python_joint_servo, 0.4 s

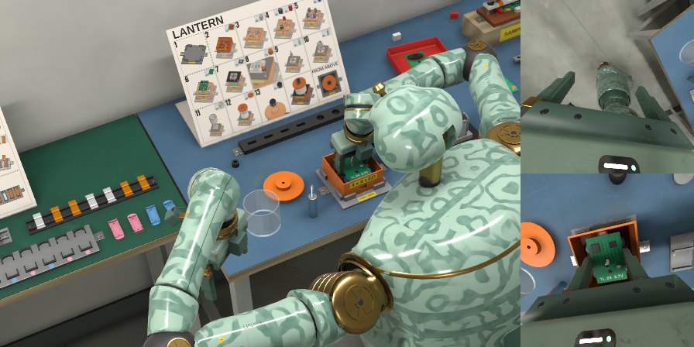R joints 101 47 -90 125 -143 111 61, 476 -190 55, 21 -8 -97, -32 -95 0, 55. L joints 150 74 -105 135 163 -126 126, 350 299 217, 0 0 -100, 32 -95 0, 110. Torso joints 204. Base. Camera -481 890 1471, 54 -46 -71, -69 -72 -7
right.servo_j([1.754, 0.824, -1.570, 2.188, -2.496, 1.933, 1.065])
right.gripper.move(0.055)
left.servo_j([2.616, 1.293, -1.840, 2.353, 2.852, -2.205, 2.192])
left.gripper.move(0.110)
torso.move(0.204)
base.move(0.000, 0.000, 0.000)

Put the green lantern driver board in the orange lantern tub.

right.servo_j([1.753, 0.824, -1.571, 2.190, -2.497, 1.933, 1.066])
right.gripper.move(0.070)
